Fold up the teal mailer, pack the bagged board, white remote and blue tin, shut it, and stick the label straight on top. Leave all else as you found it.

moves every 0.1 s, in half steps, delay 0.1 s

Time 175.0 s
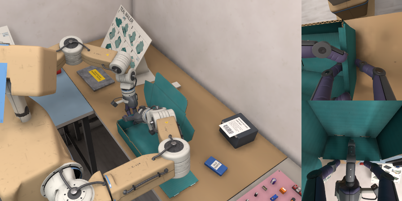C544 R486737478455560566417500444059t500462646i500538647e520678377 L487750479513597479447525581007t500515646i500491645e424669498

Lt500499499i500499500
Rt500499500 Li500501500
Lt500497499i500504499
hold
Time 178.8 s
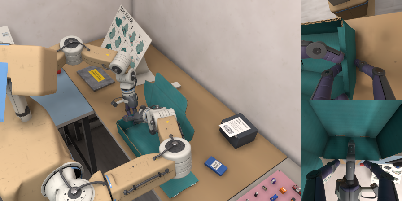C544 R487736477456561566417500445061t500461646i500538647e521677376 L487750479513597479447525581006t500514646i500491645e424669498

R499504496
R499512496t500501500
R499518496
R499526496i500499500
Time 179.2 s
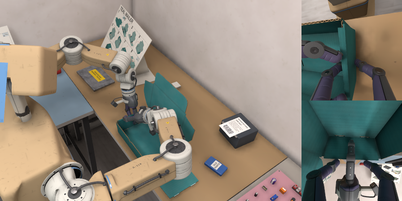C544 R487736477456560566417500444061t500461646i500538646e521677375 L487750479513597479447525581006t500514646i500491645e424669498

R499528496
hold
Ri500499501 Lt500495498i500511495
Lt500496499i500508497
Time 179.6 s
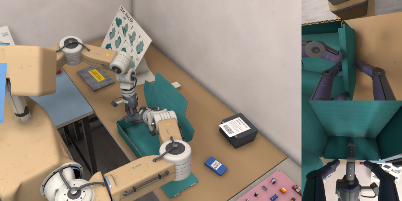C544 R487736477455559567417500444061t500462646i500539646e521678375 L487750479513597480447525581006t500514646i500491645e425669498

hold
hold
Ri500498502
Li500507497
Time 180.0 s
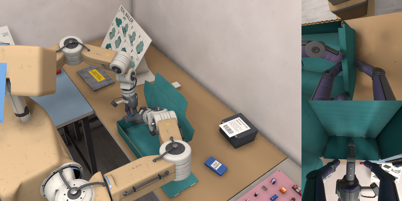C544 R487736477455559567417500444061t500462646i500539646e521678375 L487750479513597479447524581006t500514646i500491645e425669498

Li500506498
Ri500497502 Lt500497499
Li500505498
hold
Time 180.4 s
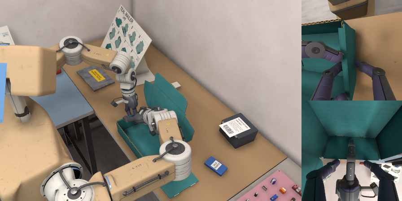C544 R487736477455559567417500444060t500461646i500538647e521678375 L487750479513597479447524581006t500514646i500491646e425669498

Lt500498499i500503498
Lt500499500i500501500
Lt500501500i500499500
Lt500503500i500497500
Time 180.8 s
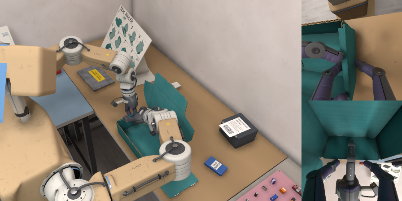C544 R487736477454559567417500444060t500461646i500538647e521678375 L487750479513597479447525581008t500515646i500490646e425669498

R499526496 Lt500505500i500495500
Lt500507499i500491500
Lt500503500
Li500495501
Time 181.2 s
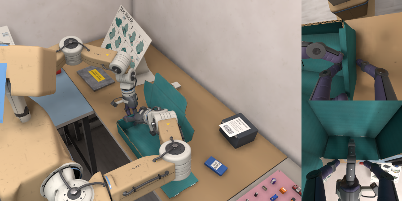C544 R487736477454559567417500444060t500461646i500538647e521678375 L486750479513597479447525581022t500521646i500483646e425669498

Rt500501501 Lt500499500
hold
Ri500497501
Rt500501500
hold
Ri500497500
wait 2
Rt500501500
hold
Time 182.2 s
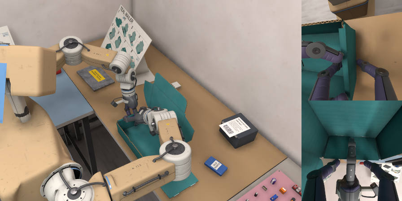C544 R487736477455559567417500444060t500462646i500539646e521678375 L486750479513597479447525581023t500520646i500480647e425669498

Ri500496501
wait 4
Ri500495501 L498498501
hold
L498498501
hold
hold
R499522496e495496510
R497516497i500495501e495494510
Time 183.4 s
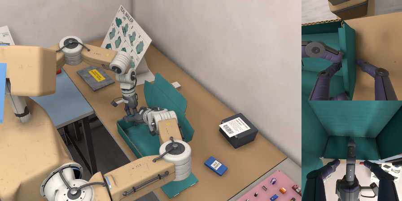C544 R487736477455559567417500444060t500462646i500538647e521678375 L487750479513597479447525581023t500520646i500480647e425669498

R497506497
R497498497t500501499
R499488496
R501480496
